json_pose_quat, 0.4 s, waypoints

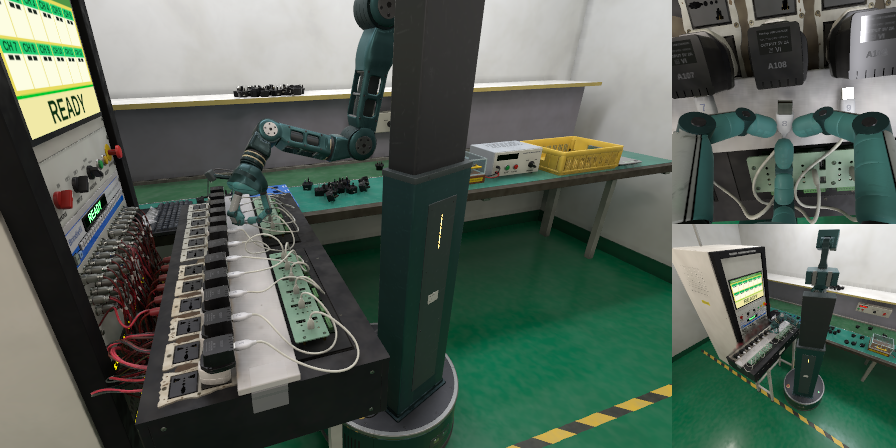R 147 409 157, 6 19 -98, 54 -83 -13, 16, tips 0 -17 136, 16 9 136, -13 7 135. Base. Camera -684 745 540, 72 -56 -41, -62 -79 -2
{"arm": {"position": [0.147, 0.409, 0.157], "rotation": [0.083, -0.955, -0.279, -0.058], "gripper": 0.016, "thumb": [0.000, -0.017, 0.136], "index": [0.016, 0.009, 0.136], "middle": [-0.013, 0.007, 0.135]}, "base": [0.000, 0.000, 0.000]}

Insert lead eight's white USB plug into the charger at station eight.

{"arm": {"position": [0.148, 0.413, 0.157], "rotation": [0.061, -0.955, -0.284, -0.052], "gripper": 0.013, "thumb": [0.000, -0.015, 0.135], "index": [0.013, 0.007, 0.135], "middle": [-0.013, 0.008, 0.134]}}
